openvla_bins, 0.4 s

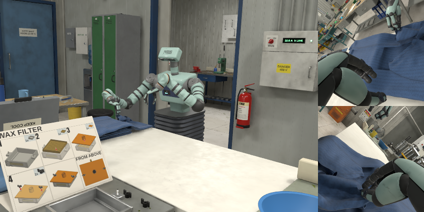R -308 61 2322, 18 98 -13, 52 -20 -83, 0, tips 14 36 103, 19 47 105, 3 49 105. L -61 -21 2167, -7 98 19, 99 5 12, 30, tips 13 -18 105, 18 -60 105, 3 -60 105. Base. Camera 1386, 3 -98 -19

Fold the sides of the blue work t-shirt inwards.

128 128 128 128 128 128 0 128 128 128 128 128 128 128 128 128 152 125 108 130 95 118 94 128 128 128 128 128 128 128 128 128 128 128 128
